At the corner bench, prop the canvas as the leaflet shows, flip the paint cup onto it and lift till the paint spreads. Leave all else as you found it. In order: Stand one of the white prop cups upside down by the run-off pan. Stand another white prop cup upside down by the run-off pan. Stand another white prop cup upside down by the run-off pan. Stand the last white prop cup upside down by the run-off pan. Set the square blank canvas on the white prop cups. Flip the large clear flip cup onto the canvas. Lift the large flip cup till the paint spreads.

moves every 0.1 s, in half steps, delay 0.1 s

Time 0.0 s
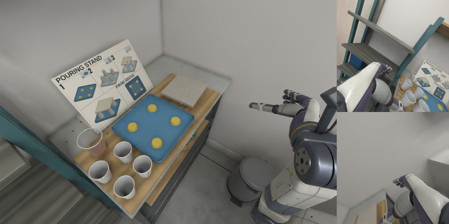C550 R573578326466542584593500537096t515488623i521606624m504606625r487607622l472604602e580640268 L472608236490538592600505508096t515512623i521394624m504394625r487393622l472396602e517648135

hold
B505500494
B517500480
B533500463
B546501448
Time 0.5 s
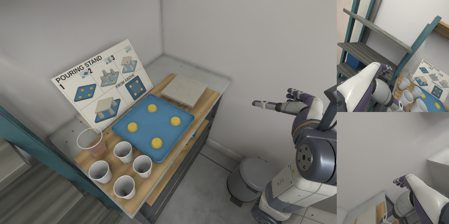C550 R577577329471541586595500532096t515488623i521606624m504606625r487607622l472604602e580640273 L471607246495537593600505503096t515512623i521394624m504394625r487393622l472396602e509648143

B553503440
B553505439
B546507446
B533507459
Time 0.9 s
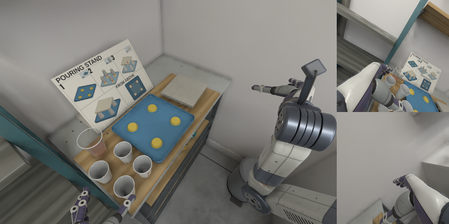C550 R583578344487542590599500515096t515488623i521606624m504606625r487607622l472604602e578640285 L465608280512538592599505485096t515512623i521394624m504394625r487393622l472396602e486648170

B517504477
hold
hold
hold
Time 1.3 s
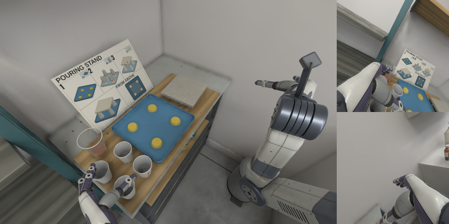C550 R586578345490542590599500511096t515488623i521606624m504606625r487607622l472604602e578640287 L465608286516538591598505481096t515512623i521394624m504394625r487393622l472396602e481648176

hold
hold
hold
hold
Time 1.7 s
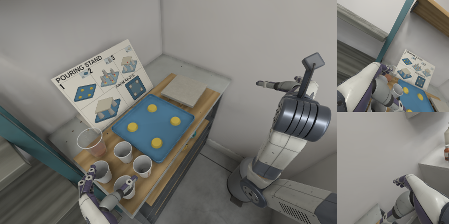C550 R586578345490542590599500511096t515488623i521606624m504606625r487607622l472604602e578640287 L465608285515538591598505481096t515512623i521394624m504394625r487393622l472396602e481648176

hold
hold
Li501500500r500508501l500501501
Li502500500m501500500r500538496l502520507
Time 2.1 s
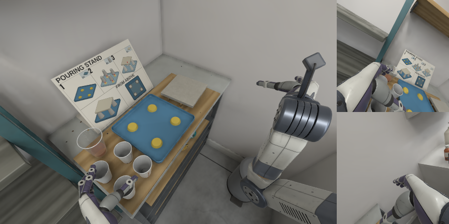C550 R586578345490542590599500511096t515488623i521606624m504606625r487607622l472604602e578640287 L465608285515538591598505481096t515512623i521394624m504394625r487395622l472396602e481648176

Lm502500500r502563471l505552498
Li502500500r502554450l507563471
Lr502527451l505542452
Lr501505473
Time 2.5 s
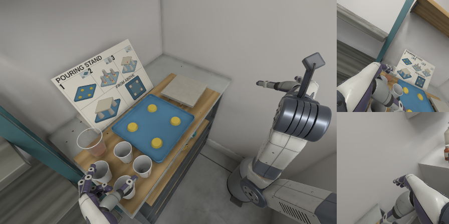C550 R586578345490542590599500511096t515488623i521606624m504606625r487607622l472604602e578640287 L465608285515538591598505481096t515512623i524395624m506394625r489460576l479462579e481648176

Ll500500482
Lr501500498
Lr500500498l501500498
Ri501500500r500492501l500499501
Ri502500500m501500500r500462496l502480507 Ll500499499
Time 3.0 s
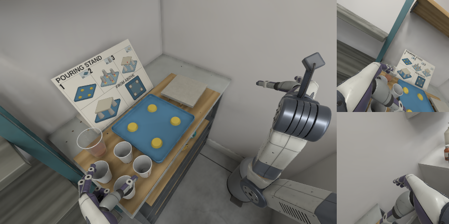C550 R586578345490542590599500511096t515488623i521606624m504606625r487607622l472604602e578640287 L465608285515538591598505481096t515512623i524395624m506394625r490460567l479462560e481648176

Rm502500500r502437471l505448498
Ri502500500m502500500r502446450l507437471
Rr502473451l505458452
Rr501495472
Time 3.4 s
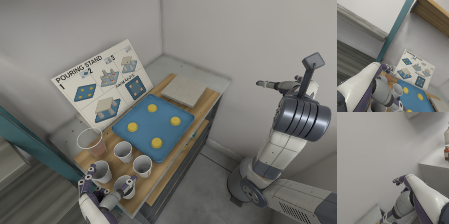C550 R586578345490542590599500511096t515488623i524605624m506606625r489541584l478543589e578640287 L465608285515538591598505481096t515512623i524395624m506394625r490460566l478461560e481648176

Rl500500485
Rl501500498
R489510502507498496500t500511501i500485501m500488500r500500499l501501497 L500500500497502502500t500489501i500508501m500512500
R471526507518494491500t500512501 L501498502492506503500
